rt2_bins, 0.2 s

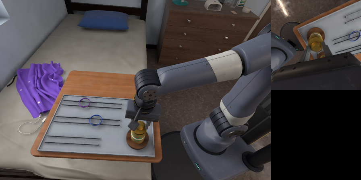R 424 -86 138, 0 -1 -100, 90 -43 1, 42. Base. Camera 566 165 644, -27 -62 -74, -94 33 7

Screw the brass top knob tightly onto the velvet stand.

0 128 128 128 130 128 203 158 128 128 128
